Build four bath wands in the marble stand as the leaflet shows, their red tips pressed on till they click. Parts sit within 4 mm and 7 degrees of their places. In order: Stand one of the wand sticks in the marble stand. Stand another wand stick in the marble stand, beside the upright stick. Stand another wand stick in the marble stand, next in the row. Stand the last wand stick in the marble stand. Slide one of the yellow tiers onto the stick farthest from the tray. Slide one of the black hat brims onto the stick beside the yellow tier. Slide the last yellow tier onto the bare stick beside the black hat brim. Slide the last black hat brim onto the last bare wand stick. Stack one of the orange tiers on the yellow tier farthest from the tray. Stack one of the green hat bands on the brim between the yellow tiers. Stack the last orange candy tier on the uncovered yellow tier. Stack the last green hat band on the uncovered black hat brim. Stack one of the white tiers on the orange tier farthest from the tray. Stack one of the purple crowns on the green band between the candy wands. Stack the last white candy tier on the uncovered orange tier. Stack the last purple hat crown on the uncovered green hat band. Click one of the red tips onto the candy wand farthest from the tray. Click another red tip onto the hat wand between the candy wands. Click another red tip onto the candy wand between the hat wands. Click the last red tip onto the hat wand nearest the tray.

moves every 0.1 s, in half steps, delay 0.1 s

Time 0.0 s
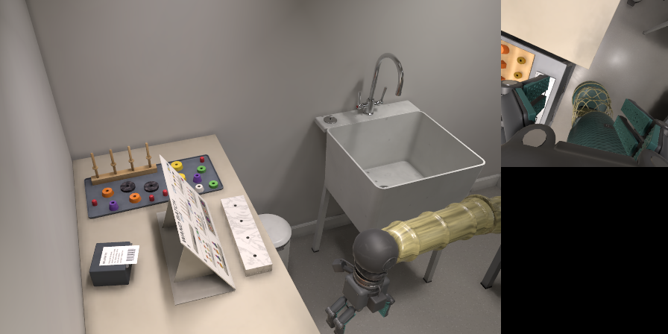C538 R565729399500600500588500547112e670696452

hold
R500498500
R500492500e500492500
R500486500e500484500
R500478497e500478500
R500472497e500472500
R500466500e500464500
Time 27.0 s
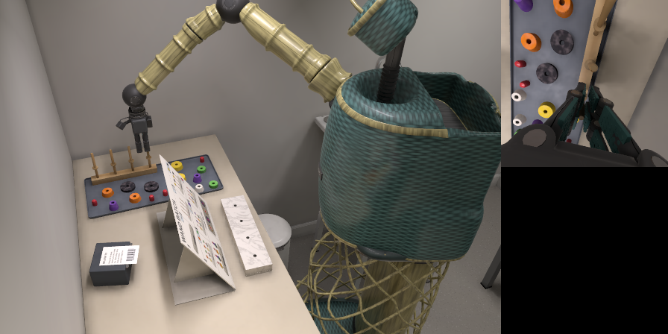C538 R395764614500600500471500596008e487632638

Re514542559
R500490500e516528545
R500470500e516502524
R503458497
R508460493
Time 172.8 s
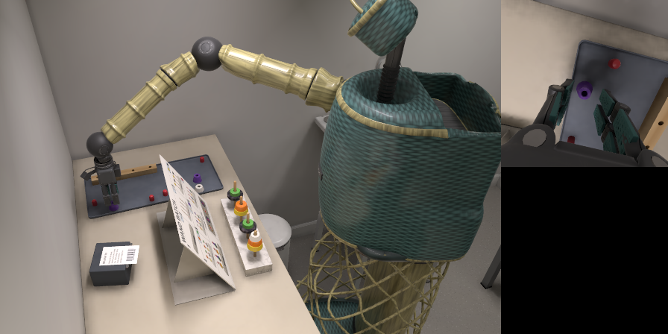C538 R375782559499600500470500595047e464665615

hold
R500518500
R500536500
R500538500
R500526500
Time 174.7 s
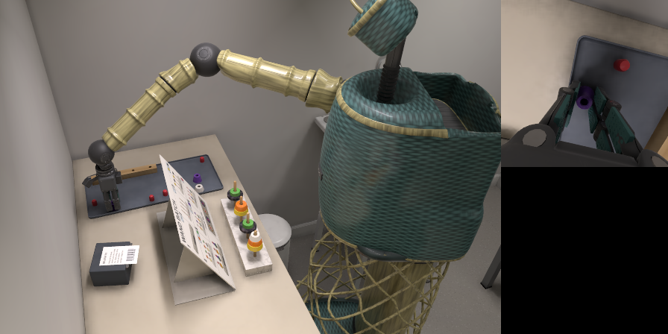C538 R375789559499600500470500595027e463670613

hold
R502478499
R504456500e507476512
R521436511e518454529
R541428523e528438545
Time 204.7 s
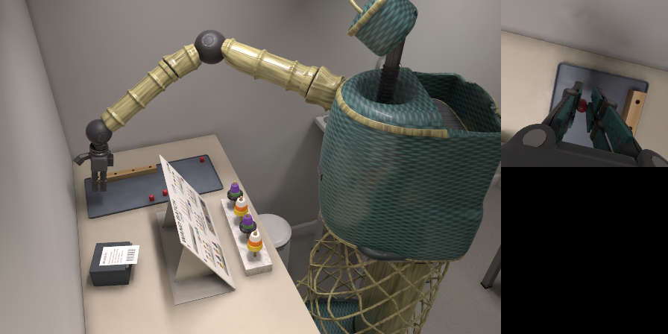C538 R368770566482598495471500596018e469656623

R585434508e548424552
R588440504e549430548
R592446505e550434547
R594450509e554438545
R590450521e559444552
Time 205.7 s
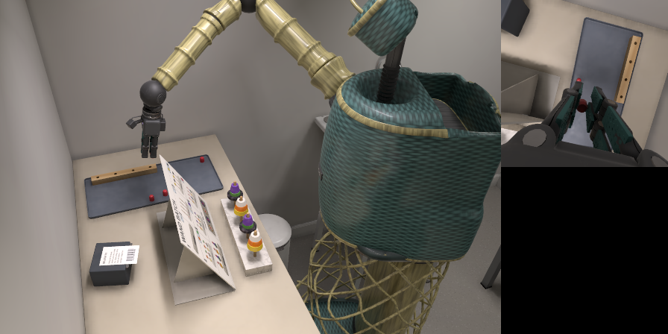C538 R416739577483598495471500596018e503624652

R598468492e557464529
R599478472e544466513
R594490455e526466496
R589500442e510468481
R583508431
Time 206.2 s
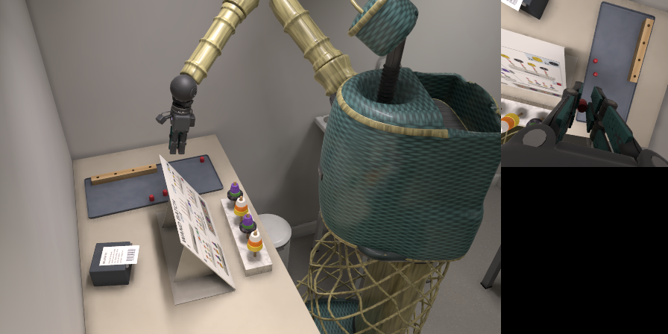C538 R442735569483598495471500596018e513614654

R577514427500498500500
R573516422e478472444
R569518419e472476438
R567520418e467476427
R564520417e467476421
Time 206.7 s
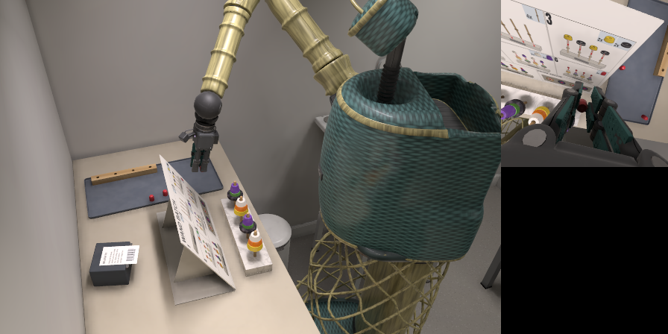C538 R462739548482598496471499596018e507605636

R563520415e465480415
R563520415e464482409
R563520415e467484404
R563518415e471488399
R561518414e473490397
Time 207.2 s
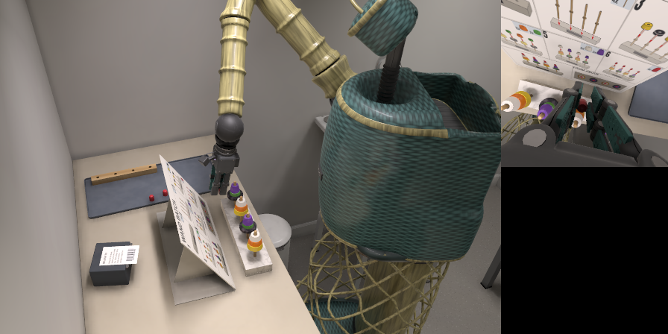C538 R480745525482598496471499596018e498600609

R562516411e476494394
R562516411497500499500e480496394
R561514414e485500396
R556512422e490502407
R547510434e495504420
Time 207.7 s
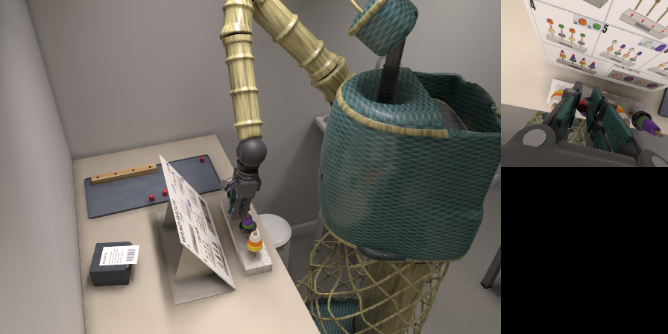C538 R497749502483598496471499596018e493599580

R531506453e496504446
R519504471e498504468
R508502488
R503500497
hold
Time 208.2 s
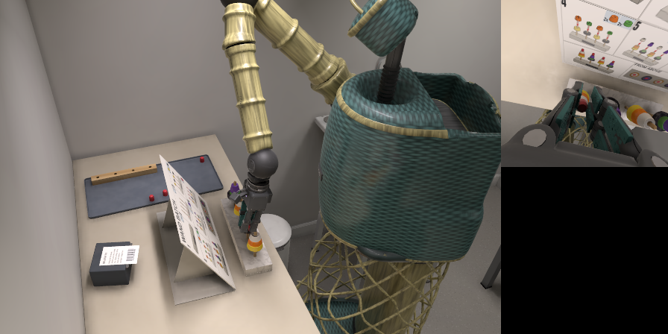C538 R502750495483598495471500596018e493599571

hold
R510504503
R519508505
R517510504
R509514501
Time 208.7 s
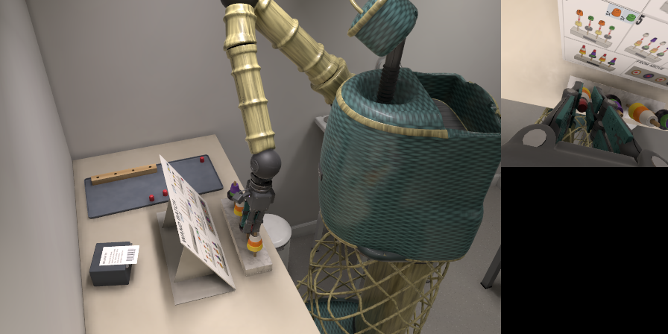C538 R505752496483598495471500596018e493599569

R502516499
R500514500
R500514500
R500518500
R500520500
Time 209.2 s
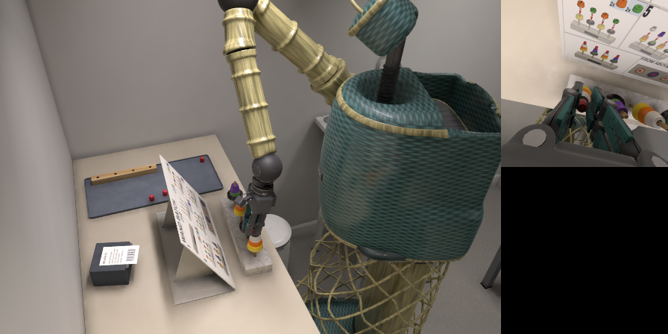C538 R505755496483598495471500596018e492601566

R498522501
hold
hold
R498510501500500500509
R497508499500500500510
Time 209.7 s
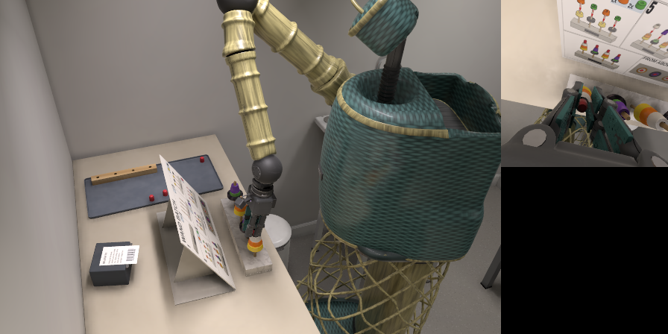C538 R505756496484599495471500596018e491601566

R497504499501500502503e494506500
R500494500501500502506e500500504
Re501496504
hold
R499500498
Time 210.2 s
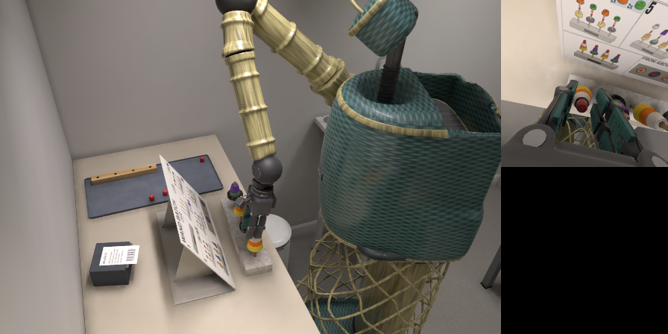C538 R505756496483598495471500596034e491602566

R499498498
R500480500
R498462505
R486452529499500498500
R470450555501498497500e519478604
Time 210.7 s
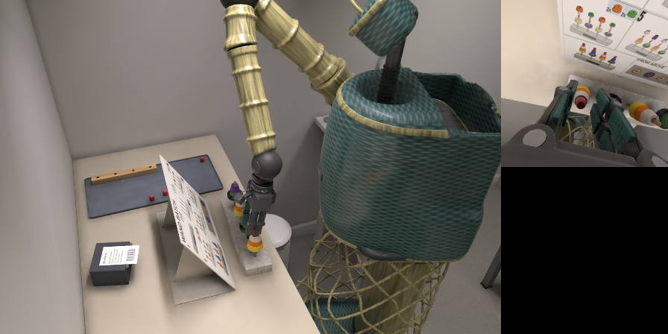C538 R503749498483598495471500596034e495597574

R455460578501498497500e515490625
R447474589501498497500e514502630
R446488592502498495500e512512624
R446498592e511520616
R444510593503498497500e509528606
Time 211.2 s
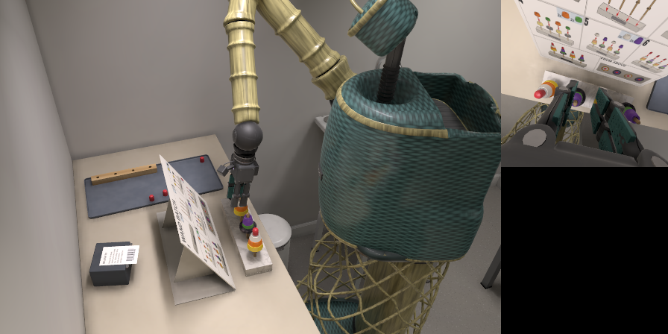C538 R490743522487599495469501595034e498599609

R444522593503498497497e507534596
R446528592503498497500e506536588
R446530592503498497500e510536582
R445530590504498499500e513538577
R446530592504498499500e516538573
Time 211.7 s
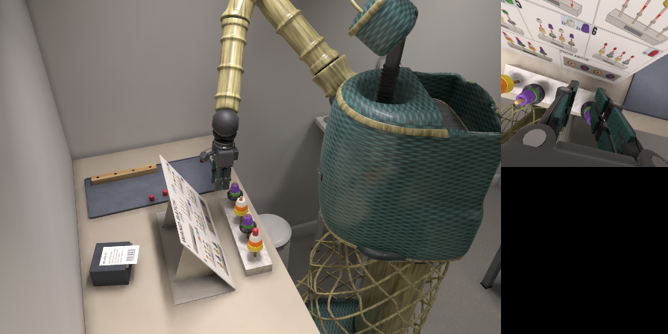C538 R475750548491599496466501594031e501610635

R444526593503500497500e518538573
R443524591503500497500e518538568
R440526588503498497500e516538558
R434528584505498496500e510540548
R426532574e496542534
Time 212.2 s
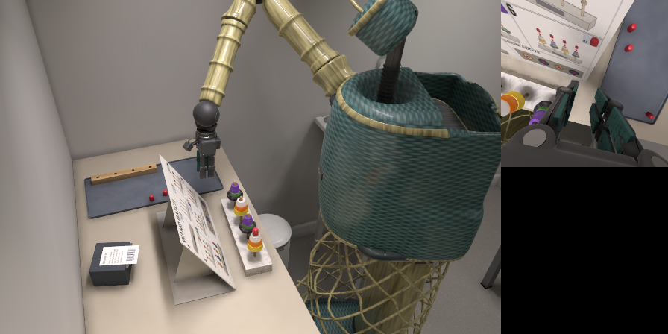C538 R458757572495600497465501594031e506621653

R418538560504498499500e481542516
R411548537503498497500e460544492
R409556514503498497500e445546474
R407558498e435550459
R407556487502498499500e432550453
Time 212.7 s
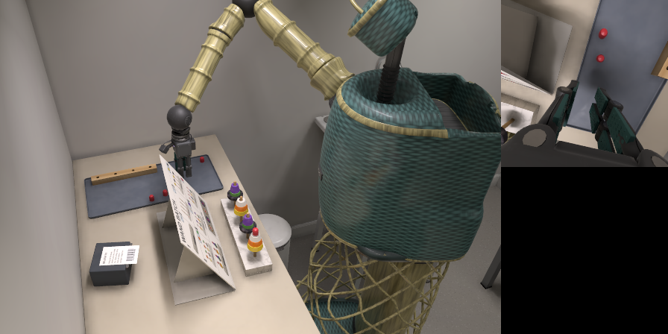C538 R434771581499600499463500593031e495634651

R416552483502498499500e439550455
R429544483e450544459
R449532485500500500500
R468518489
R486508492501500502500
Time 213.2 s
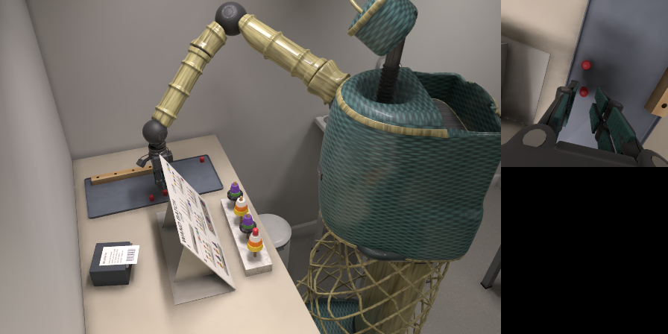C538 R417781578501600500463501593031e483645642

hold
hold
hold
R497514499
R497528497
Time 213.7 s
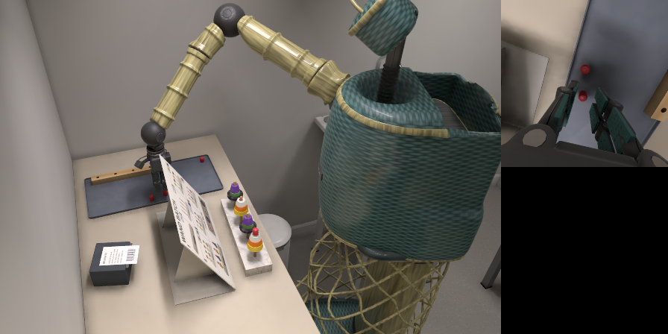C538 R417783578500600500462500593031e482646641

R497536497
R497534499e490522497
R502528499
R502518499
hold
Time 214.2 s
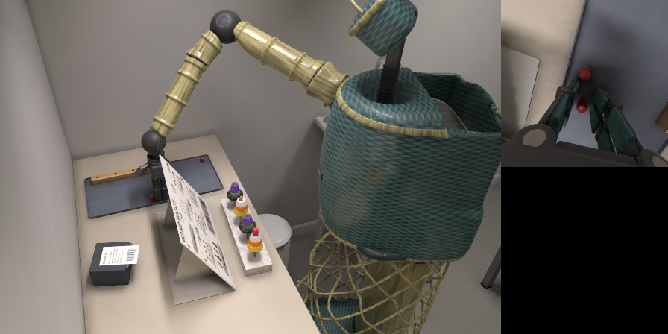C538 R416791578500600500462500593031e479651639

hold
R502500499500500500469
hold
R500500500
hold
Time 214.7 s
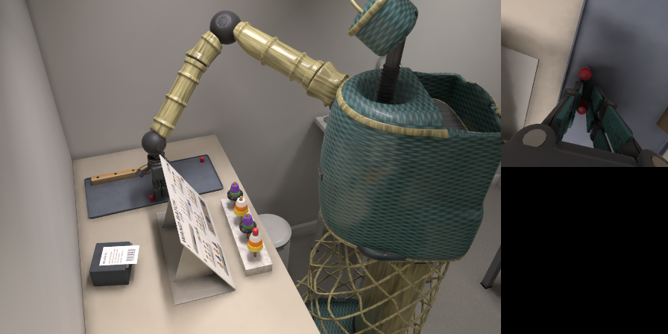C538 R416791578500600500462500593018e479651639

hold
hold
R502482499
R504466499
R515460500
R532458505e527470524
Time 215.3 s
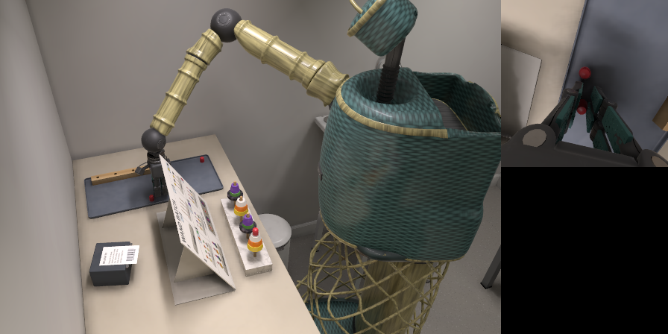C538 R417786577500600500462500593017e481647641

R553448509e539460534
R570436514500502500500e551446538
R579432510e558442539
R583434504e557446536
R584438495501502497500e554450528
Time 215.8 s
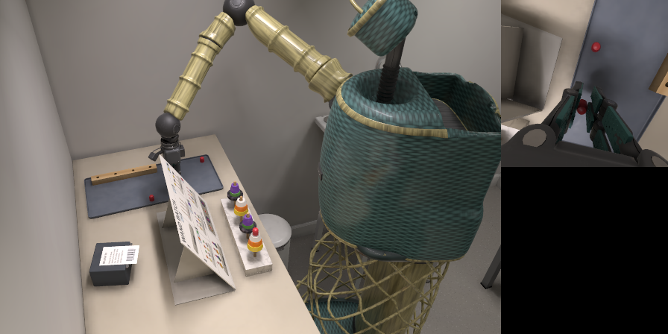C538 R434771580499600500463500593017e495633651

R584442484e548452520
R584452467501502497500e533456502
R580462447499504498500e517458483
R573474429e498462462
R565482419501502497500e483466446
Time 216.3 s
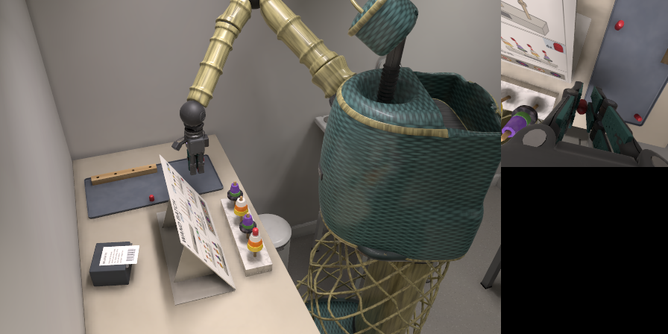C538 R457758572499600500466500594017e503620649

R560486412e475468437
R559486410499502498500e474470433
R559486410e474470428
R558488411497502499500e476472423
R557490409497502499500e477476419
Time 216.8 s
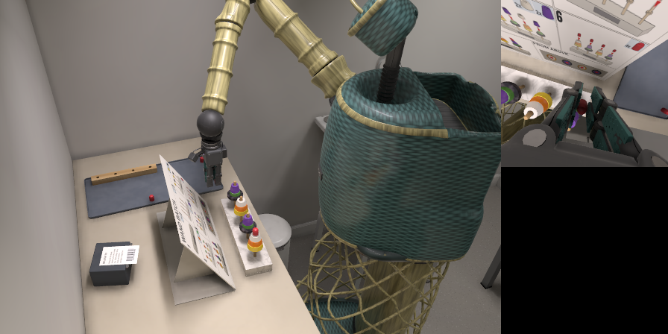C538 R474753548500600501468499595017e496611629

R557490409e477478414
R557494409500502500500e477480408
R556496412500504500500e479484407
R552498419
R545498433
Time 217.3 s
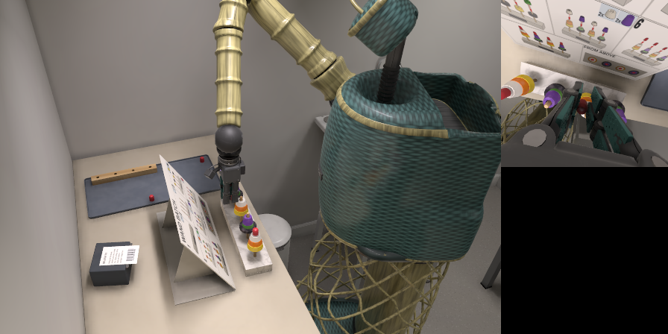C538 R489752525499600501470498595017e491605603

R532500451
R521500470497500499500
R509500486
hold
hold
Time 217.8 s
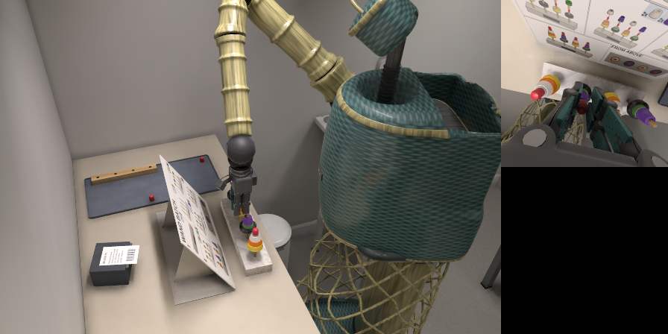C538 R495752515500600500470500595017e490603594

hold
hold
R510504503e496504501
R517510504e497502497
R512512504
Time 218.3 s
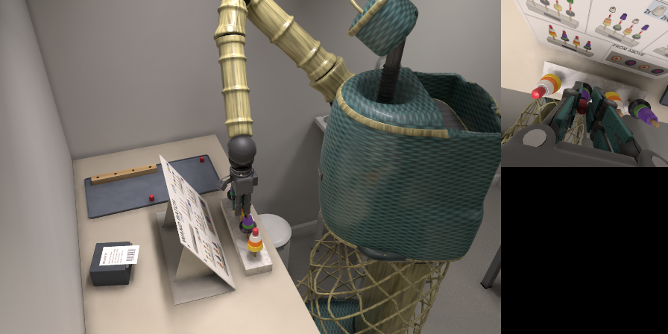C538 R497753516500600500470500595017e490604594

R507514502
R502514499
R500514500
R500516500
R500518500
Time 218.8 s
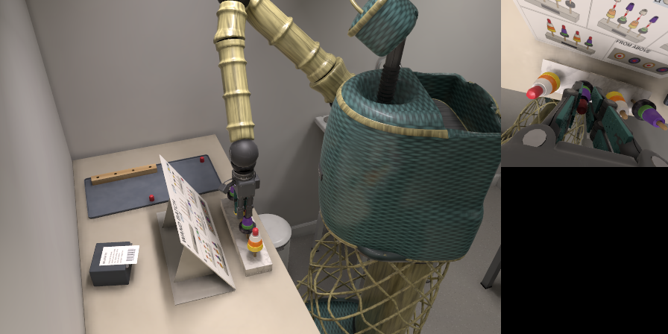C538 R498756516500600500470500595017e489605591

R500518500
R500520500
R500514500
hold
hold
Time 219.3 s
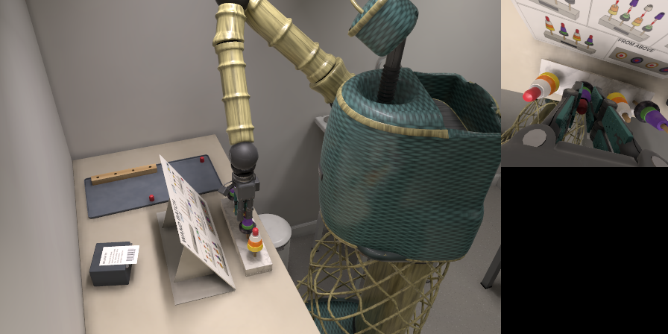C538 R498758516500600500470500595017e488605590

R498510501500500500508
R498506501500500500510
R500504500499500503504
R500496500499500503506
R502494499
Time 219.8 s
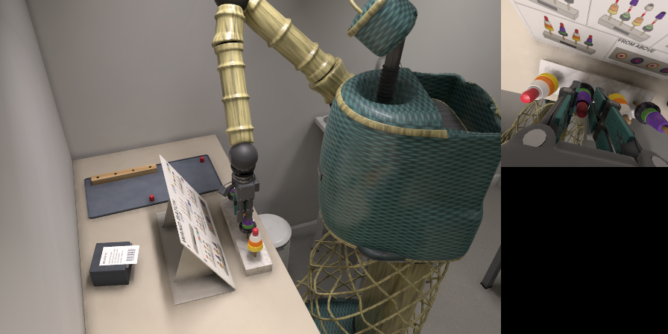C538 R498758516500600500470500595028e488605589

hold
hold
R500498500
R502482499e505498517
R499468503
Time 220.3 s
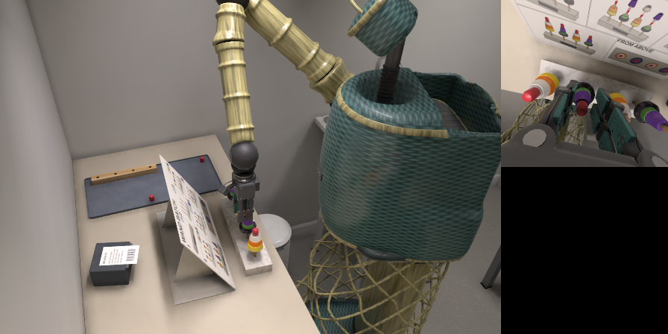C538 R498756516500600500470500595034e489605591

R489466515500504500500
R477468530500510500500
R460466552502514499500e526494582
R448464570502518499500e531500606
R441466579500522500500e538502608
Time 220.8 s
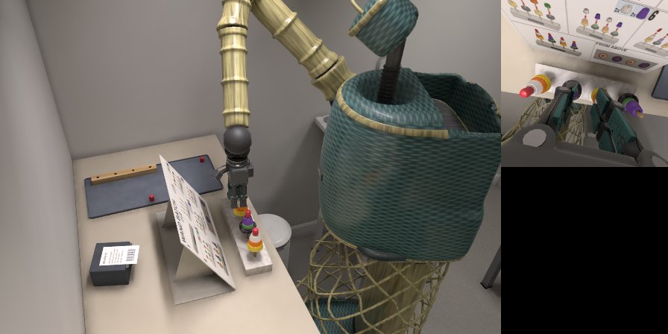C538 R490746527500600500480500598034e496602611

R438470582500524500500e540502598
R436480583500526500500e536506587
R436492583502528499497e529512575
R436508583503528501500e522518562
R436518583503528501500e516522552
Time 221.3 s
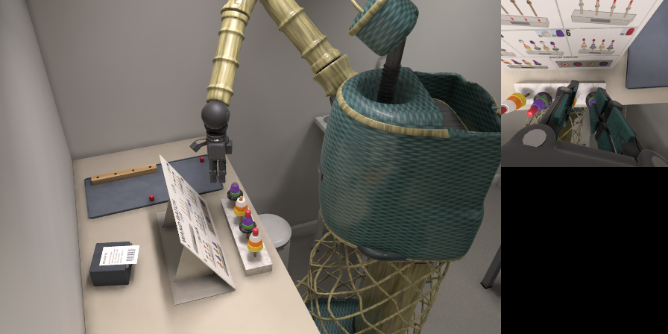C538 R472743550500600499505501600031e505606635

R435528581501528502500e509524544
R436536579501530502500e503526535
R438538578503530501500e498526529
R435538575503530501500e493528526
R427538567503530501500
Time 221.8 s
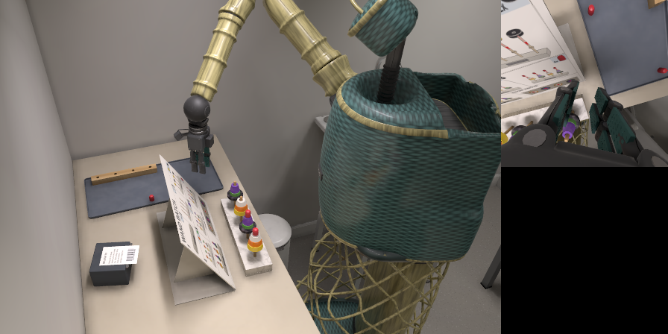C538 R455752572500600499533500595031e506614646

R419540557501528502500
R413546542501528502500e463538493
R410550529503528501500e452544482
R408554512503528501500e443546469
R407556498501526502500
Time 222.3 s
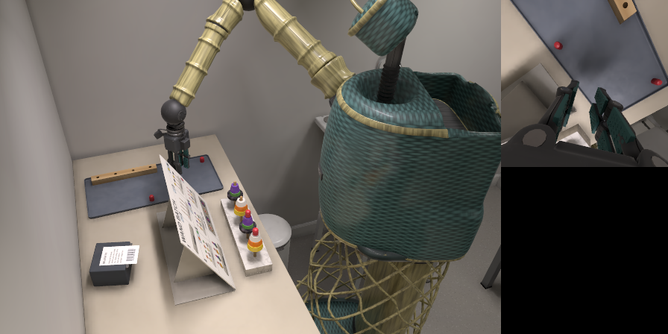C538 R431765582501600500557500582031e495626644

R410558484501524502500
R414556473501524502500e438552445
R423550468499520503500e445550448
R436542467499516503500e453542452
R457530472501510504500e466530464
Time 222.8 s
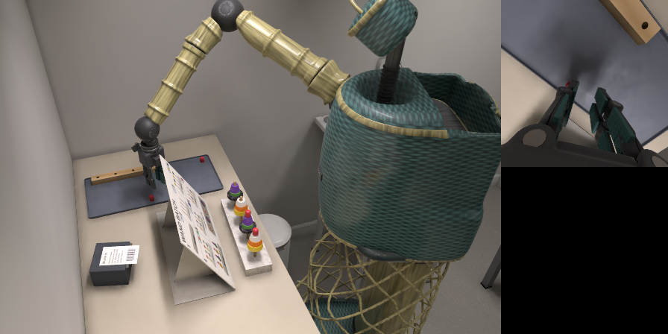C538 R410779577501600500572499569031e479639631

R474518478501506504500e480518476
R487508488e490508487
Re498502494
R501500497
hold
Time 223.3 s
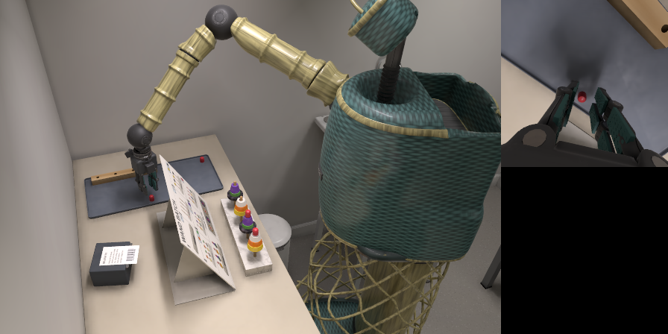C538 R406782574500600500574500567031e476642627

R501502497
R499514498
R500526500
R500534500
R499536498
